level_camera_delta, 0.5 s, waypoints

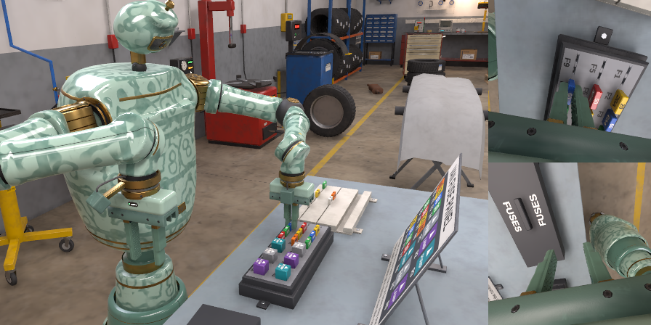R -180 397 679, -1 100 1, -92 -1 39, 40. L 115 551 1088, 0 100 1, 90 1 -44, 7. Base. Camera 618, -1 32 95, 100 3 0

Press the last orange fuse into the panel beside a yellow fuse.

R500500500 L500497501500500500515 B500500500
